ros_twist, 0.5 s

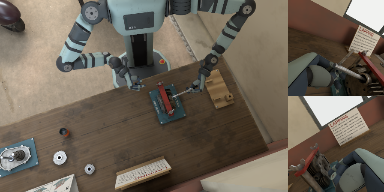R 377 -14 101, 28 95 -17, 96 -29 -1, 0, tips 17 37 67, 15 40 104, 5 37 62, -8 34 55. L 442 207 112, 20 -93 -30, -95 -25 17, 0, tips 13 -51 97, 19 -37 103, 4 -26 96, -9 -37 46. Base. Camera 834 -45 1335, -31 2 -95, 13 99 -2

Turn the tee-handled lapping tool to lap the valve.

right_twist: {linear: {x: 0.000, y: 0.000, z: 0.000}, angular: {x: 0.00, y: 0.00, z: 0.00}}
right_gripper: {position: 0.000}
right_thumb: {thumb_x: 0.000, thumb_y: 0.000, thumb_z: 0.000}
right_index: {index_x: 0.000, index_y: 0.000, index_z: 0.000}
right_middle: {middle_x: 0.000, middle_y: 0.000, middle_z: 0.000}
right_ring: {ring_x: 0.000, ring_y: 0.000, ring_z: 0.000}
left_twist: {linear: {x: -0.017, y: -0.009, z: 0.016}, angular: {x: -0.38, y: 1.83, z: 0.55}}
left_gripper: {position: 0.000}
left_thumb: {thumb_x: 0.000, thumb_y: 0.000, thumb_z: 0.000}
left_index: {index_x: 0.000, index_y: 0.000, index_z: 0.000}
left_middle: {middle_x: 0.000, middle_y: 0.000, middle_z: 0.000}
left_ring: {ring_x: 0.000, ring_y: 0.000, ring_z: 0.000}
cmd_vel: {linear: {x: 0.000, y: 0.000}, angular: {z: 0.002}}
